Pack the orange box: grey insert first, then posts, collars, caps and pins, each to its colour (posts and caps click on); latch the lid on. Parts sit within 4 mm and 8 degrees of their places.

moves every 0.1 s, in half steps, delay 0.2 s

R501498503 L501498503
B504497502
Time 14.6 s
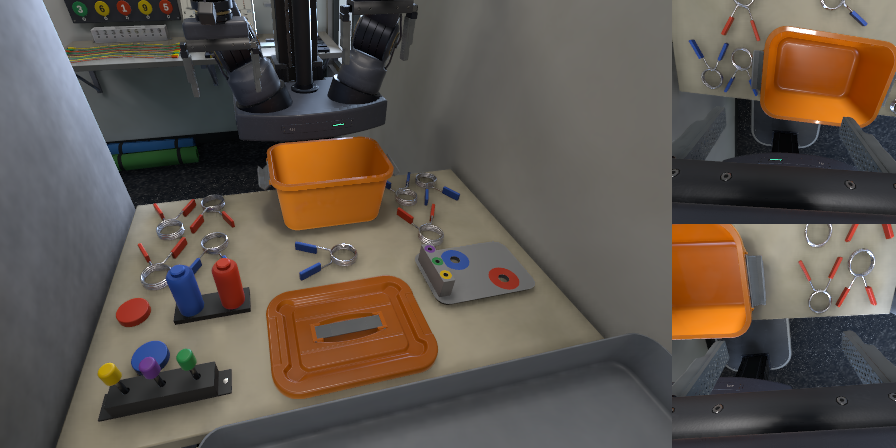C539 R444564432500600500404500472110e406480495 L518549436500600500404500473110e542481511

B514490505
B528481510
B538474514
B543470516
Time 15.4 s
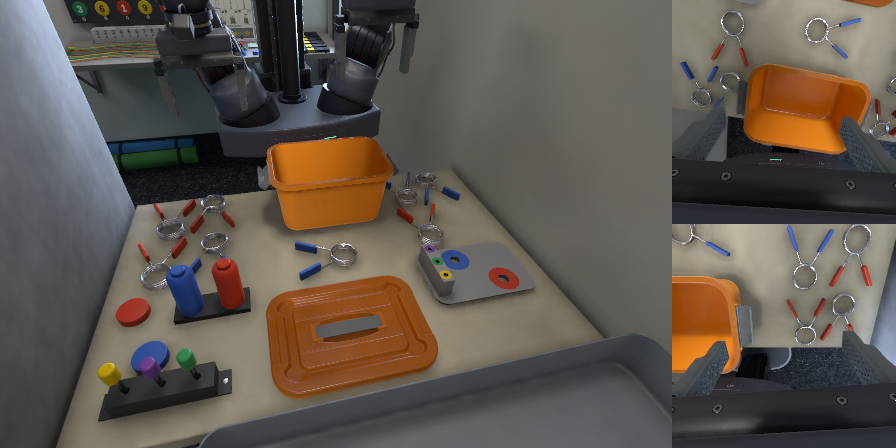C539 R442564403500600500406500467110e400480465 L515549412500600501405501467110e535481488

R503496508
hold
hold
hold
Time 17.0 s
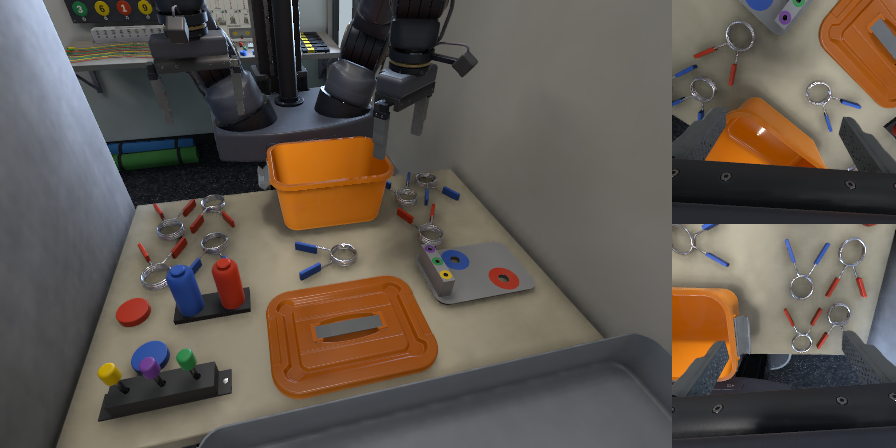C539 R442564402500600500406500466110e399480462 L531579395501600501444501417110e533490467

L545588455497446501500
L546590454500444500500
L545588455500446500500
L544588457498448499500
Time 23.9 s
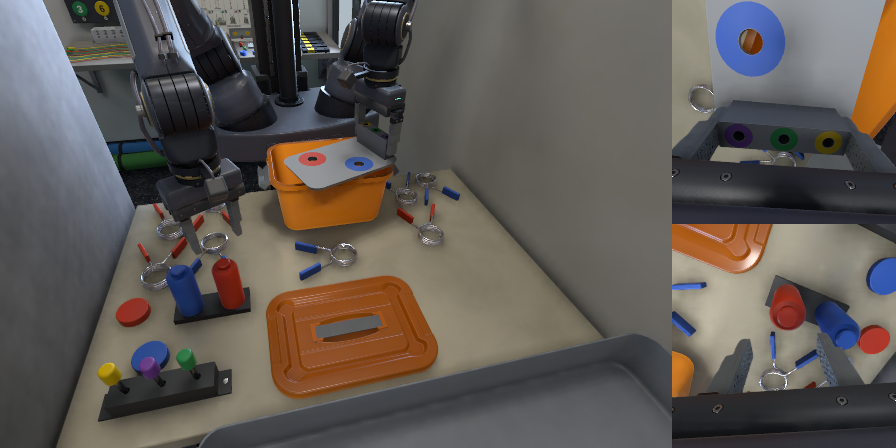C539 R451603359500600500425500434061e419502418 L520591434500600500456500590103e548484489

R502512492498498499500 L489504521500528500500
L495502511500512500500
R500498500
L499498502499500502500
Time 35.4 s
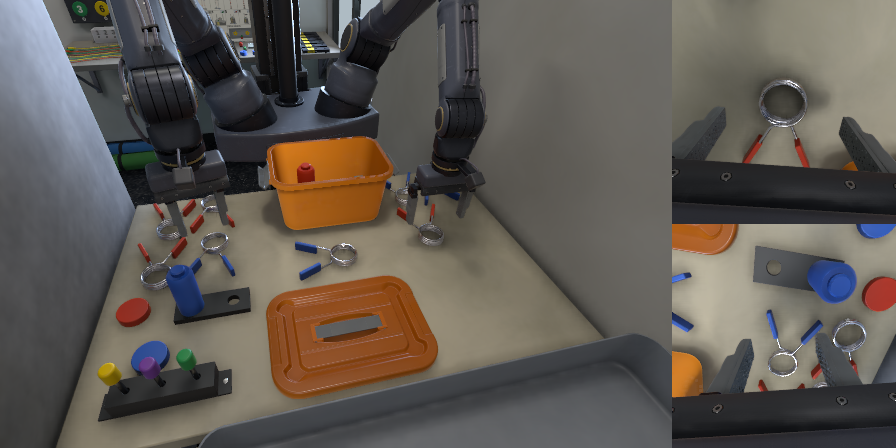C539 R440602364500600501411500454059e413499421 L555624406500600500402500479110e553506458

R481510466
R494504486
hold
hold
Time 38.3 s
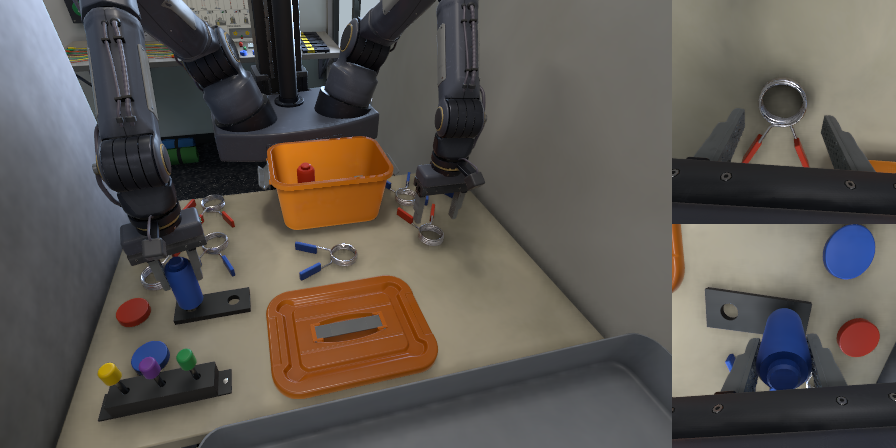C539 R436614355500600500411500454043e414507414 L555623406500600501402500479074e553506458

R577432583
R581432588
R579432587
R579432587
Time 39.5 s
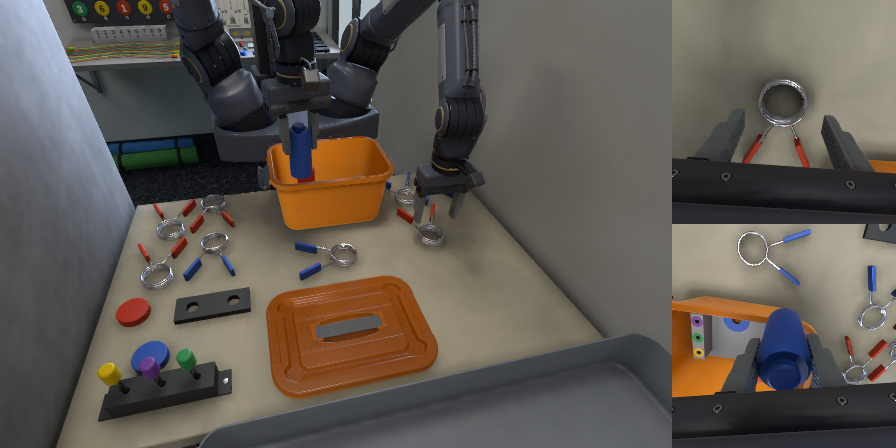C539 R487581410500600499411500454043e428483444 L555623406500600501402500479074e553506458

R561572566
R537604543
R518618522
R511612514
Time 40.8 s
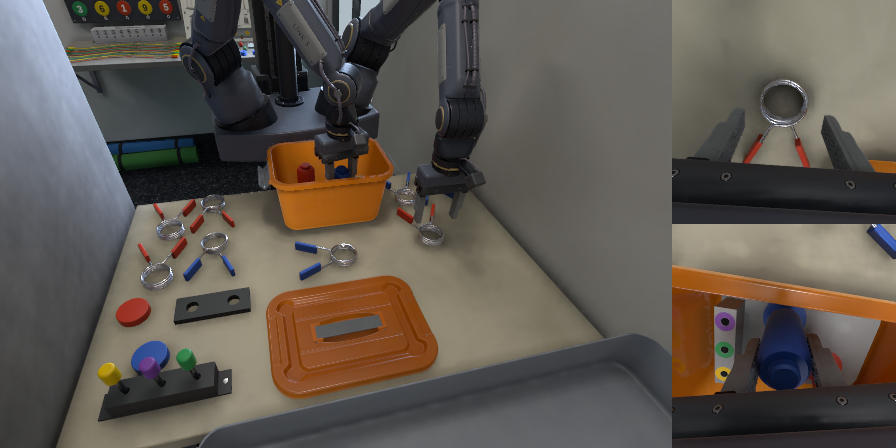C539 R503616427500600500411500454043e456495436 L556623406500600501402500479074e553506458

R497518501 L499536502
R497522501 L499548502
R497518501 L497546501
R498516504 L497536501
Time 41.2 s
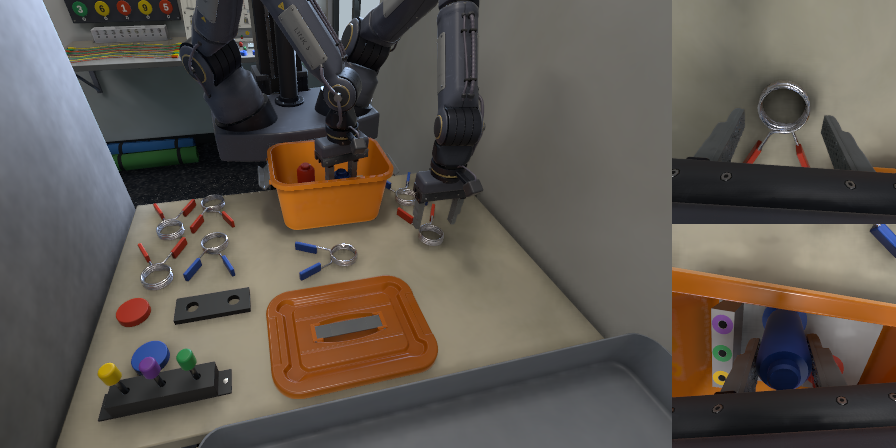C539 R503619426500600500411500454043e458496435 L556630406500600501402500479074e554509455

R499516502 L499520502
R497516501 L499506502
R497518501
R497524501500500500500
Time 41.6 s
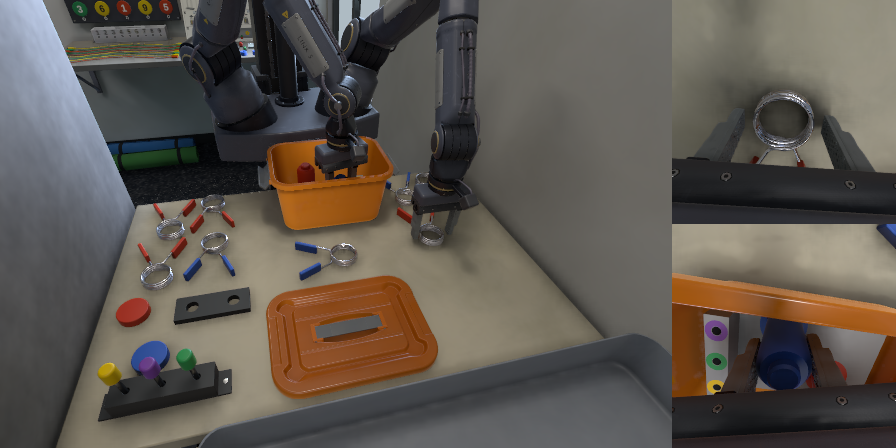C539 R503622427500600500411500454043e460498435 L556635407500600501402500479074e554513452

R497528501
R497528501
hold
hold
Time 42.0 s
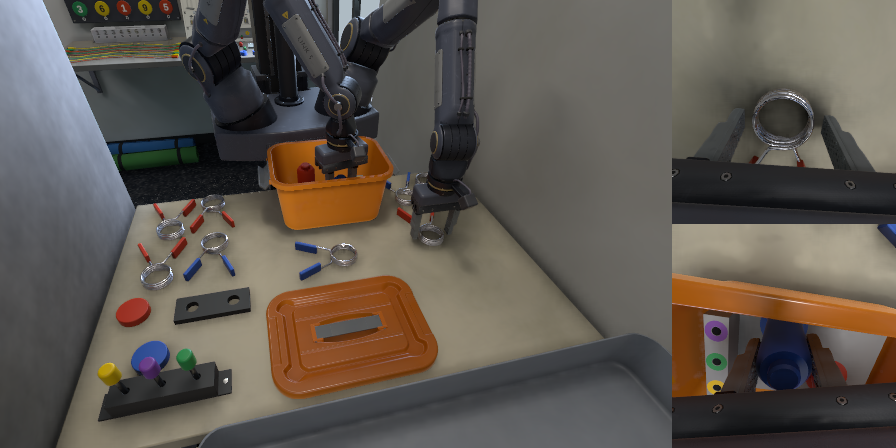C539 R503622427500600500411500454043e460498435 L555635407500600501402500479074e554513452

hold
R497516501
R497506501
R497502501
R496500503
hold
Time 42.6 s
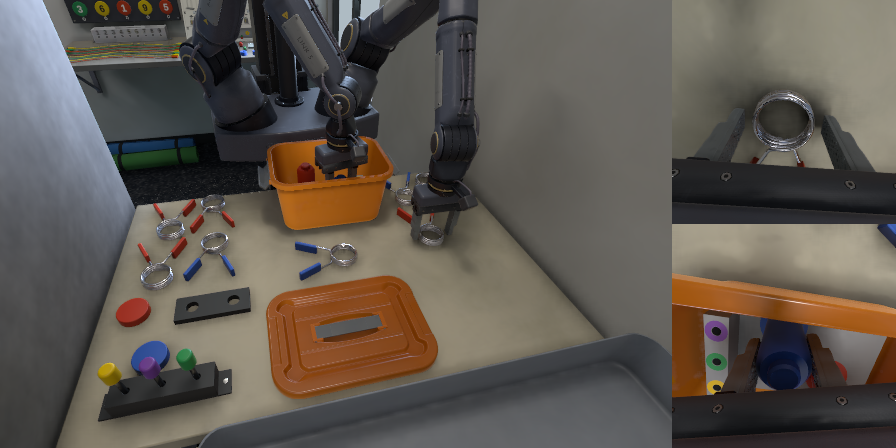C539 R503622427500600500411500454043e460498435 L556636406500600501402500479074e554513452

R498498504
hold
hold
R497500501500500500517 L499500502500500500480
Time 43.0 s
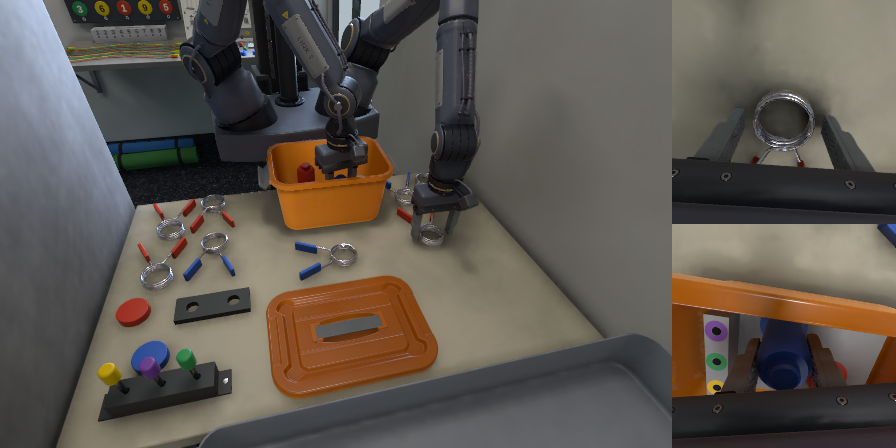C539 R503622427500600500411500454043e460498435 L556635406500600501402500479074e554513452

hold
hold
hold
L497498501
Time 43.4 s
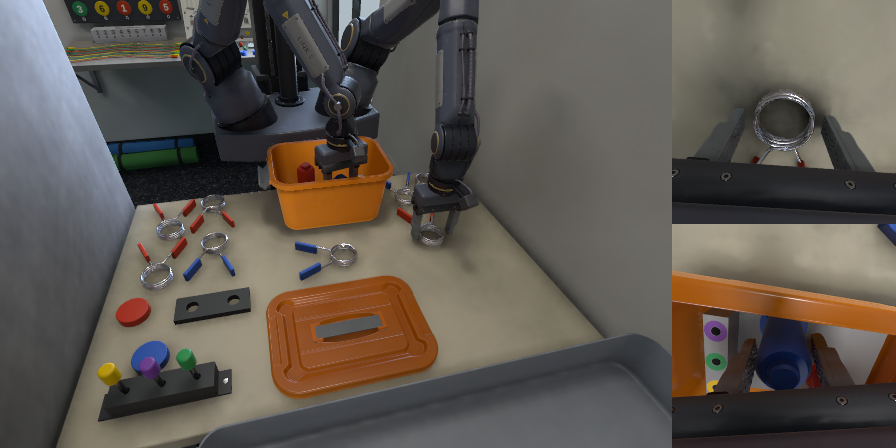C539 R503622427500600500411500454060e460498435 L556636407500600501402500479064e554513452

hold
R499496502 L497496501
R499486502 L499480502498500499495
R499472502 L499458502
R497448501 L499424502500500500500
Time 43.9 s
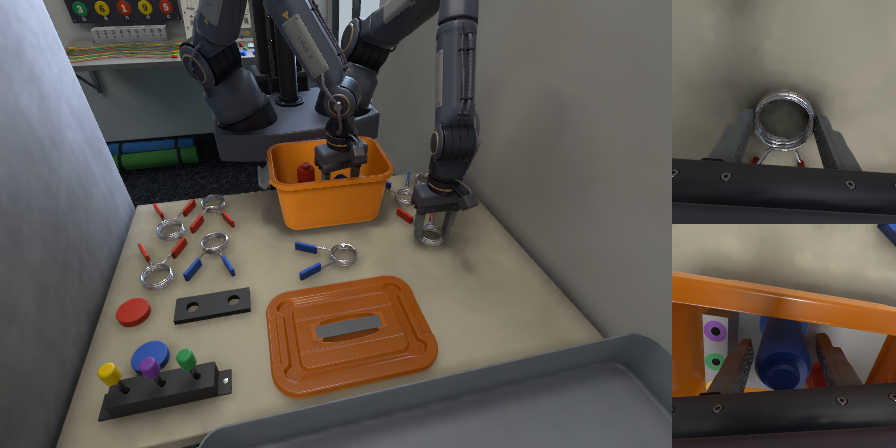C539 R503622427500600500411500454060e460497435 L555635407500600501402500479058e554512453

R494426499500504500500 L498392499
R477416497500520500500 L497370501
R454424493500540500500 L494370504500504500500
R434444489500556500500 L478390509500524500500
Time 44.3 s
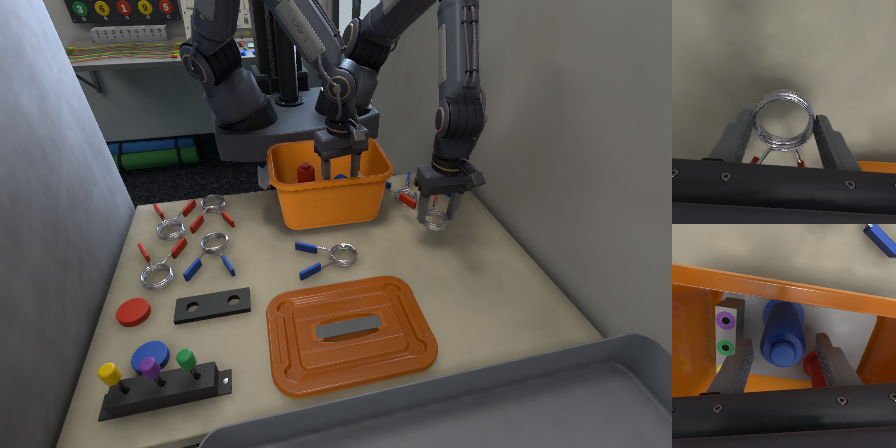C539 R502610427500600500410500457060e450490440 L556617406500600500402500478058e552500463

R422460485500568500500 L460416518502546501500
R418472485501572503500 L444450526502566501500
R416478484501574503500 L435472530500578500500
R415488486500574500500 L429488534500582500500
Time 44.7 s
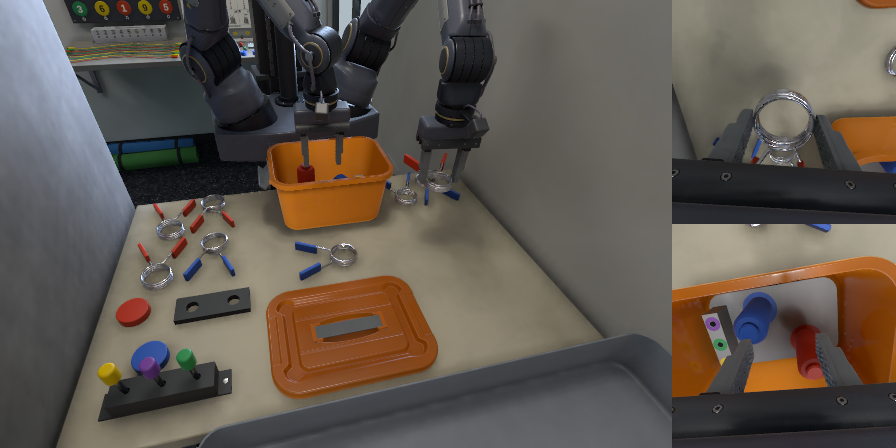C539 R488599424500600500400500498060e437483446 L550596409500600500400500501058e550492474

R415494486500576500500 L430492532500582500500
R414498484499576502500 L430494532500584500500
R416500484499574502500 L430496532500582500500
R418502485500574500500 L430498532500582500500
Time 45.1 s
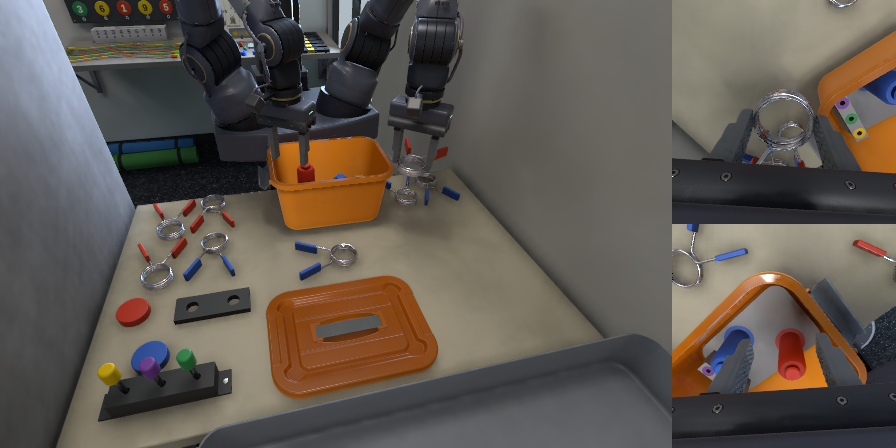C539 R470596421500600500414500551060e426479452 L536593415500600500418500558058e549489478

R418506485500574500500 L432498533500582500500
R418518485499572502500e472500502 L432500533500582500500
R420530486499570502500 L432500533500582500500
R422536485499570502500 L433498531502582501500
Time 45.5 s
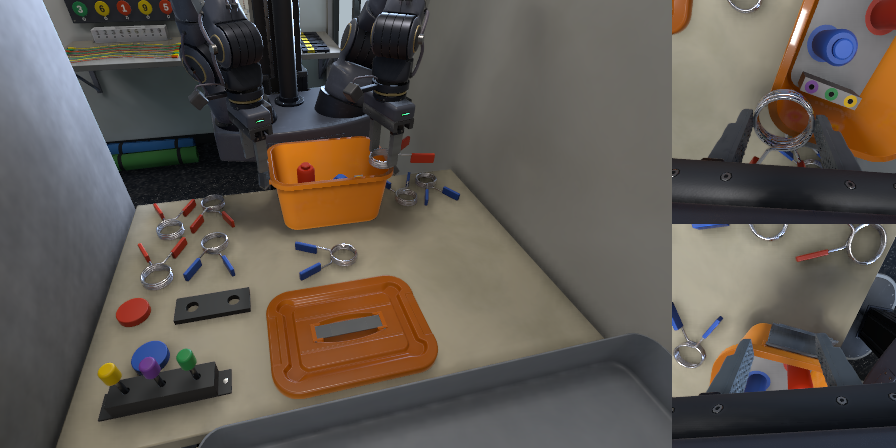C539 R452597417500600500454500589060e419479454 L521593422500600500467500594058e548488479

R422540485499570502500 L432498533502582501500
R423542488500568500500 L432498533500582500500
R421542487500568500500 L432498533499582502500
R420542486499570502500 L432498533500582500500
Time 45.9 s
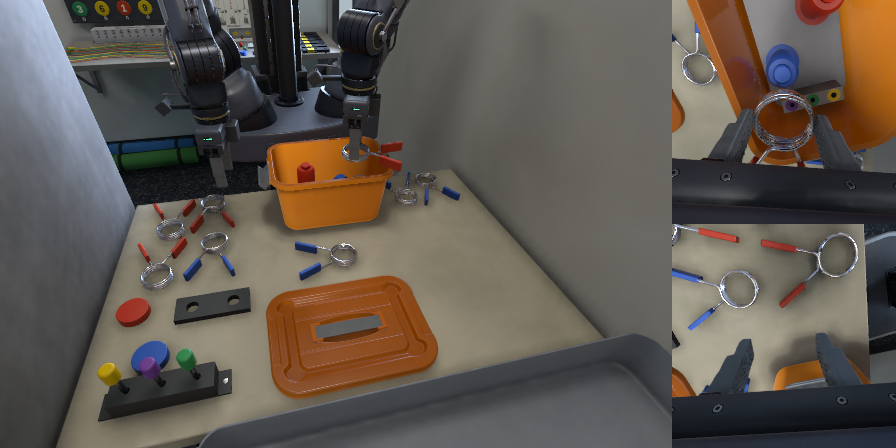C539 R436606414500600500504500600060e419480449 L507593429500600500527499596058e547489477

R422540485499570502500 L432500533500582500500
R422542485500570500500 L430500532500584500500
R424542486500568500500 L433502531499580502500e488518462
R430538487499562502500 L446520527500566500500
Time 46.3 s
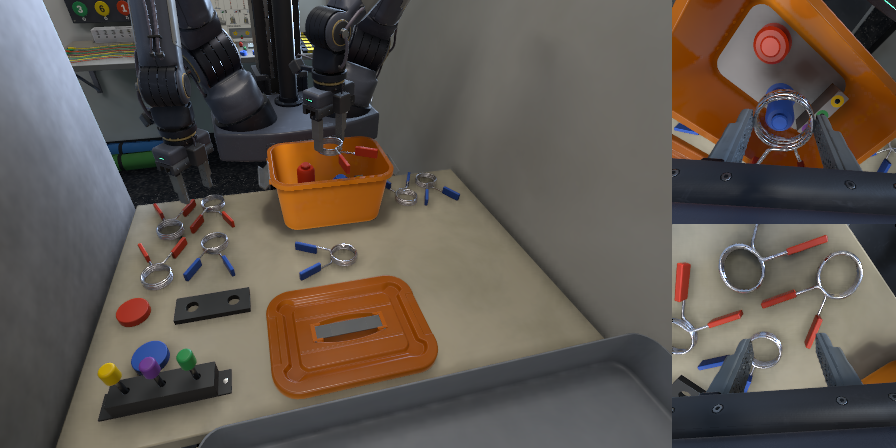C539 R419615410500600501553499585060e418485440 L492593435500600500578500563058e544490471

R440530490499554502500 L461540520500548500500
R459520493499538502500 L480544512499526502500
R474512498500524500500 L494536508
R491504500 L501518503500500500500
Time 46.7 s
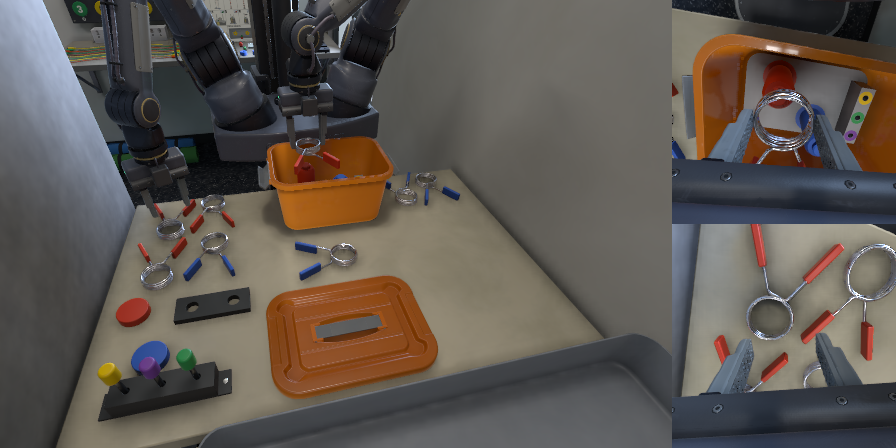C539 R405623408500600501584500554060e414490431 L481599440501600500597499524058e540495462

hold
R501498503499500502500
hold
L501498503
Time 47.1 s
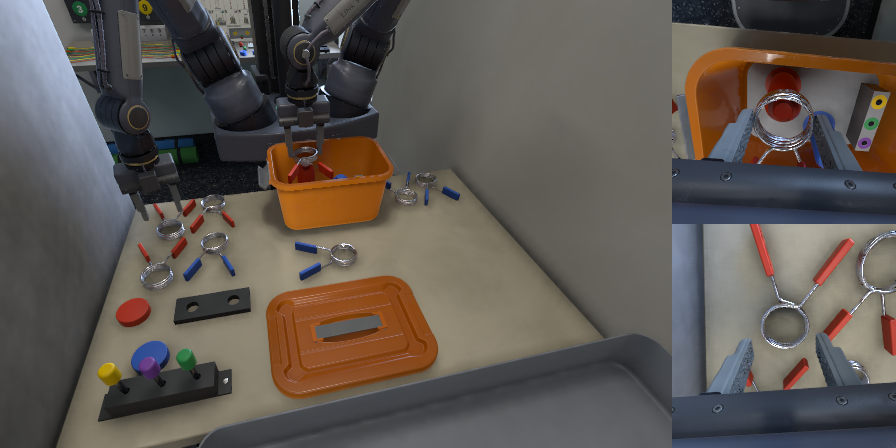C539 R403624407500600501588499548060e413491430 L481603440500600501597500523058e539496461

hold
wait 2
L504500502
hold
hold
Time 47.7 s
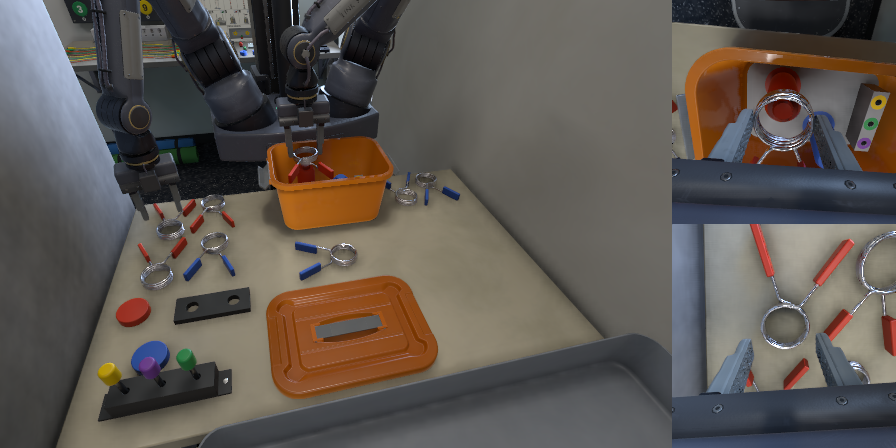C539 R403624407500600500588500548060e413491430 L481603440500600500597500523058e539496461

hold
R501508503498500499514 L499510502497502501500
R501518503 L499524502
R499528502500502500500 L499538502
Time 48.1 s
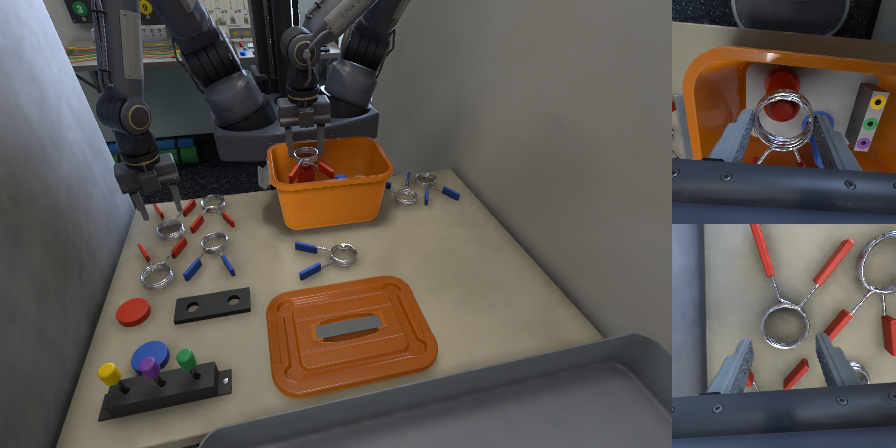C539 R403624407500600500588500548060e413491430 L481604440500600500597500522058e539496460

R502530501 L501546503
R502532501 L501562503
R501528503 L501574503
R501524503 L501576503
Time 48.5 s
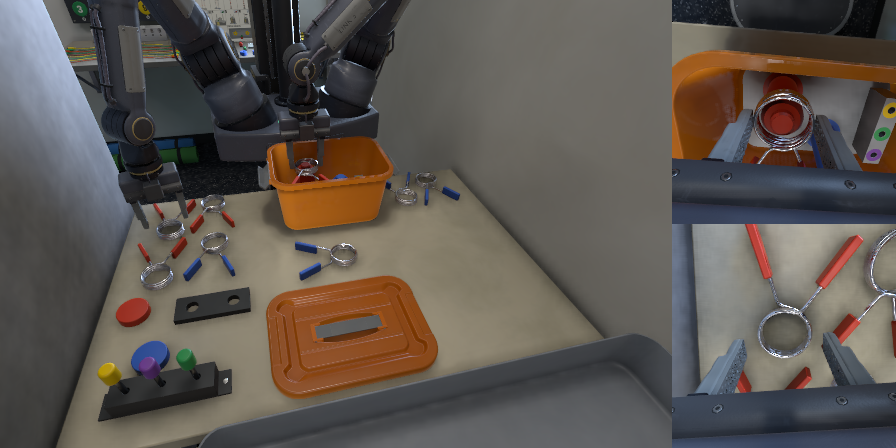C539 R403631407500600500588500548074e411496424 L481614440500600500598500522058e536501454

R499518502 L500568500
R501512503 L500546500
R502506501 L501528503
R502502501 L501510503
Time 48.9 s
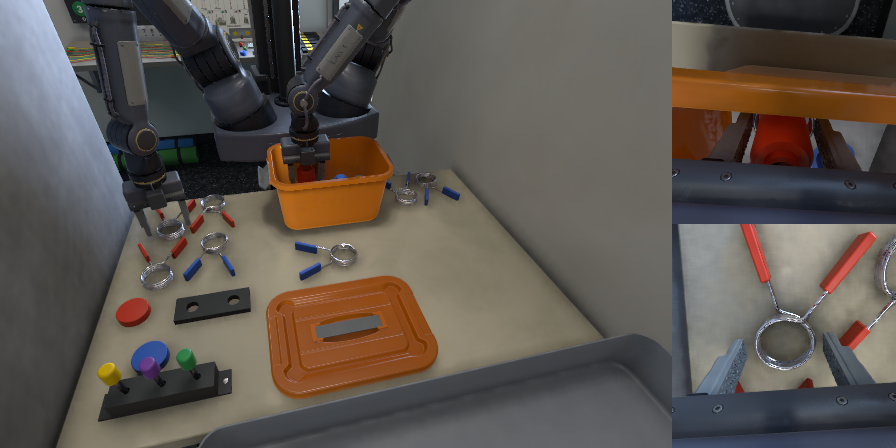C539 R403635407500600500588500548074e410500421 L481629440500600500598500522058e529508446

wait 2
L501498503
R501498503500500500479 L501498503500500500510
L501498503500500500507
hold
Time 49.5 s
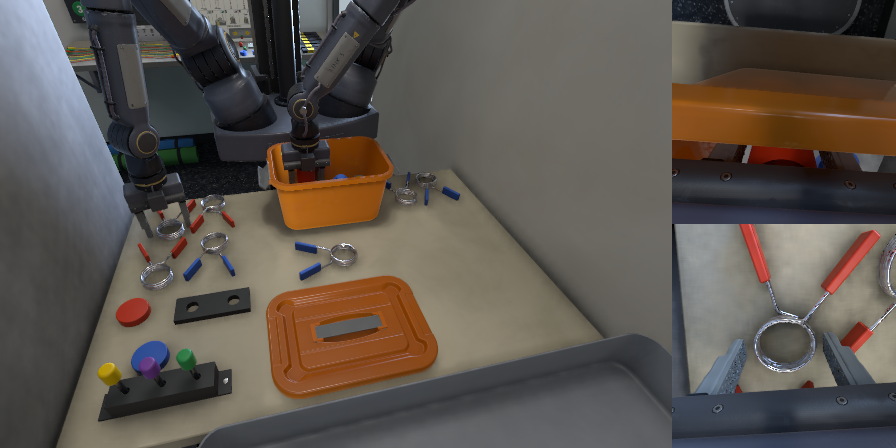C539 R403636407500600500588500547074e410500420 L481630440500600500598500522058e528509446

hold
hold
hold
R501494503
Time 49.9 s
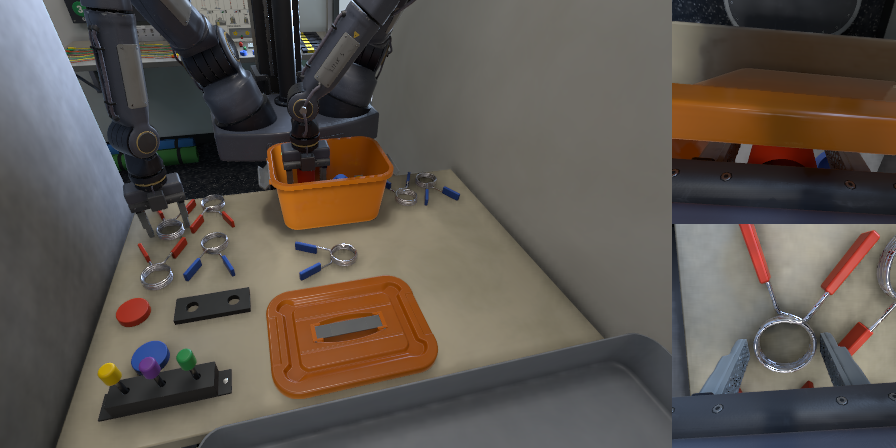C539 R403636407500600500588500547059e410500420 L481630440500600500598500522065e528509446

R501482503 L502488501
R504462502500496500493 L501474503
R514438507500484500504 L501460503
R529422514500468500500 L501450503
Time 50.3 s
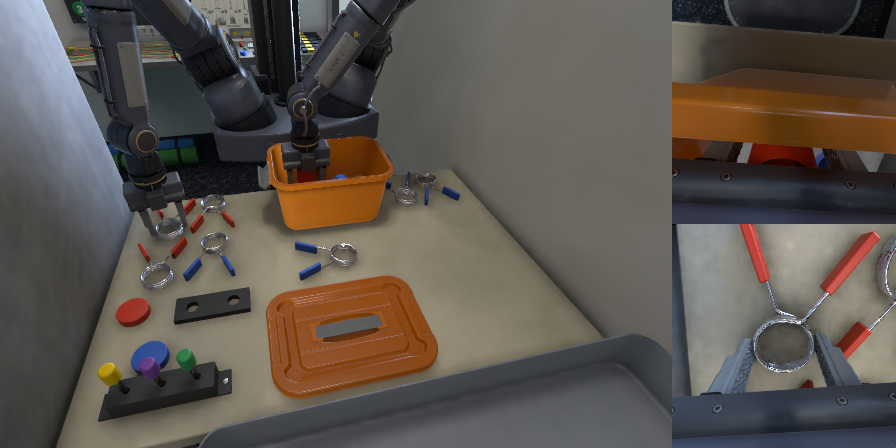C539 R403634407500600500588500548059e411497423 L481629440500600500598500522065e529508447

R546430521500450500500e522446572 L502436501
R561442526500434500500e516458566 L502426501
R566452529500428500500e512466560 L506424492498496499500
R563454530500426500500e506470559 L511428479498488499500
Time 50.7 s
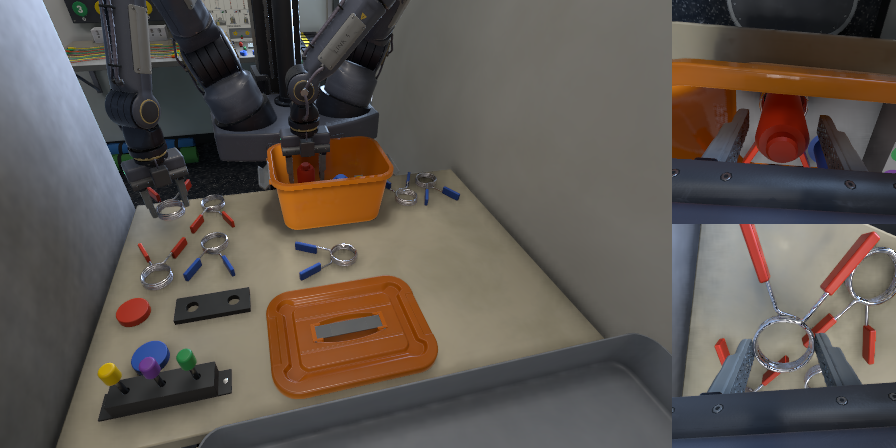C539 R410619410500600500571500571059e416486438 L481617440500600499598500522065e535501454

R566452529500426500500e497474559 L517440462496478498500
R566452529500428500500e488478559 L524454447494472499500
R564454528500428500500 L531462439493466496500
R566454529500426500500 L532466436493464496500
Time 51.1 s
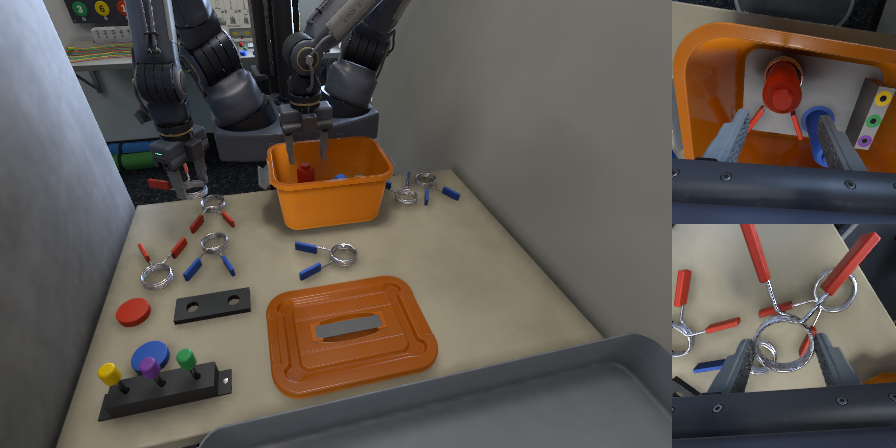C539 R424609416500600500524500597059e415480451 L484603434501600497595500533065e540496462

R566452529500426500500 L532474433493464496500
R565454531503426499500 L532482431493462496500
R565458531503426499500 L535490430494462495500
R568464530501424498500 L533496429492462494500
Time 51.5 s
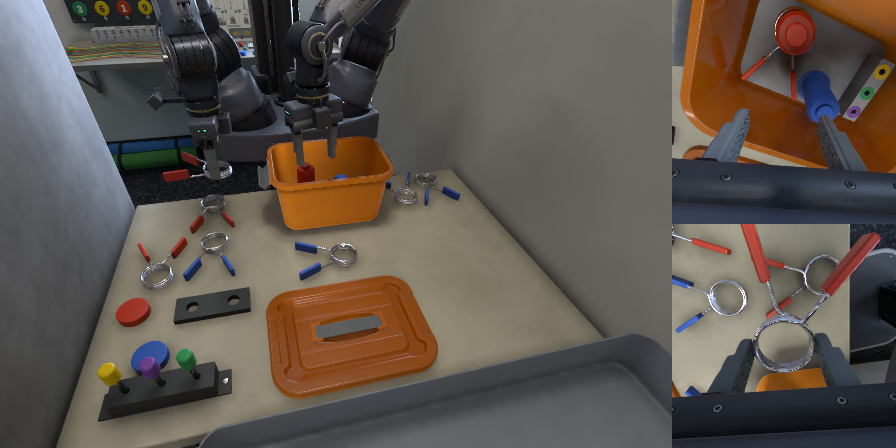C539 R438600422500600499470500595059e410478460 L491597420504600493583500556065e540495462

R568476530500424500500 L535498430493460492500
R568488530500424500500 L534500432495462493500
R571496532500422500500 L534510432495462493500
R570498531501422498500 L531524439495466493500
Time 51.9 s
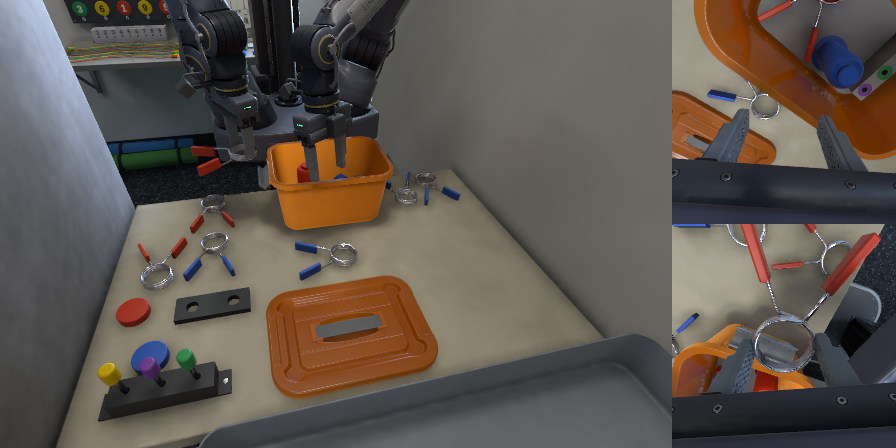C539 R452594428500600500424500565059e412477461 L498596404512599491563500578065e537498458

R568498530501422498500 L523544455496474496500
R570498531500420500500 L516562468497482496500
R570500531500422500500 L512572481497488496500
R566502529501426498500 L509572487496492498500
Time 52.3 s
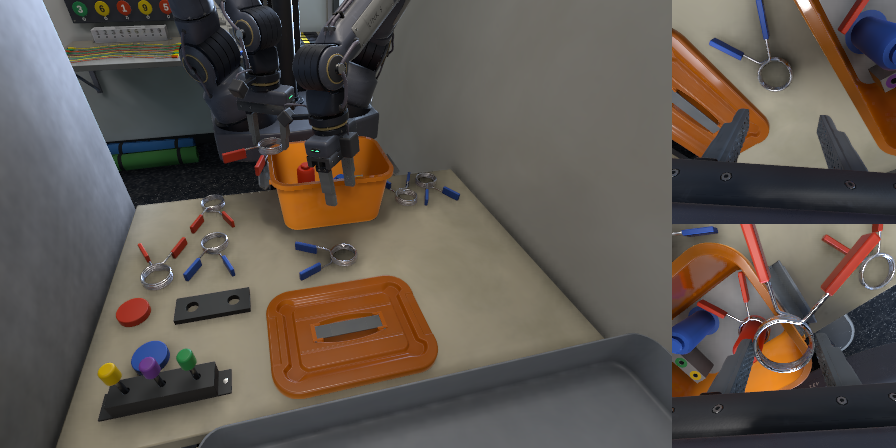C539 R467594434500600500401500512059e421478457 L503603392517598492544500590065e533506450

R554522525501438498500 L504566493498496499500
R539542520500454500500 L502558496500498500500
R521544511500476500500 L500542500
R507534504 L499524502
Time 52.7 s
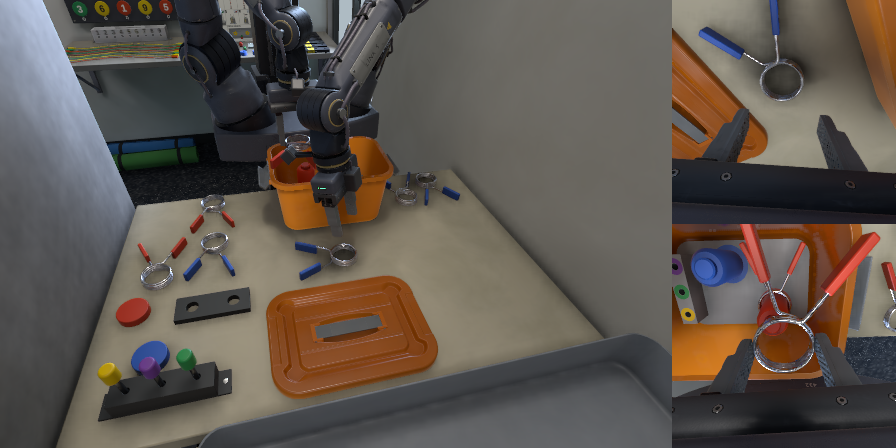C539 R479597439500600500407500463059e432480452 L505618390519598492540500592065e531513443

R499518502 L499510502
hold
hold
R499498502
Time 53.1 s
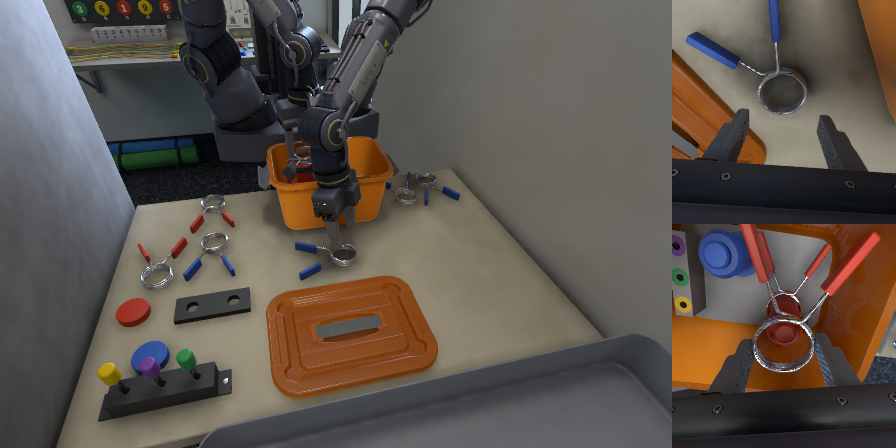C539 R481603440500600501410500456059e437481450 L505623389519598492539500592065e530515442

R499500502498500499500 L499500502500500500509
R498512504496500500500 L500508500
R498524504494500499500 L500516500
R499534502 L500526500
